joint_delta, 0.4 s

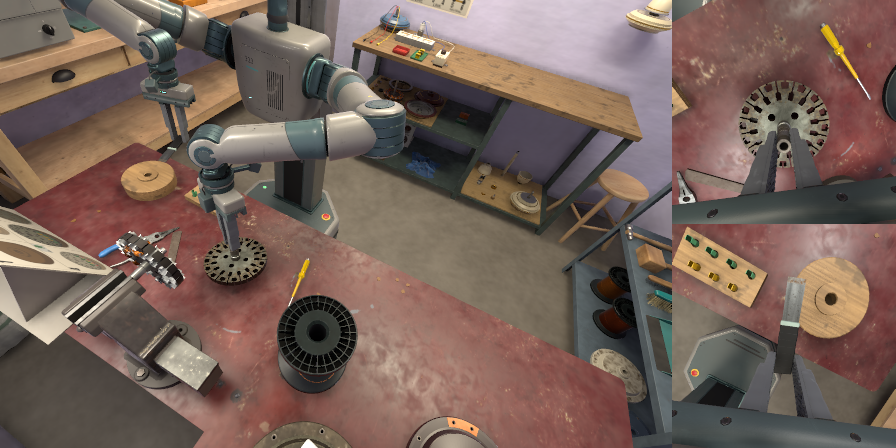R joints 121 35 -108 137 -75 72 -103, 408 -128 130, 5 1 -100, 34 -94 0, 25. L joints 111 40 -111 103 -85 84 -140, 627 256 103, 10 13 -99, 34 93 16, 18. Torso joints 542. Base. Camera 961 637 747, -62 -22 -75, -46 88 13

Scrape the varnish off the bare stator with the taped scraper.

R501500500503499500503475 L494538518446580498407482 B500500500
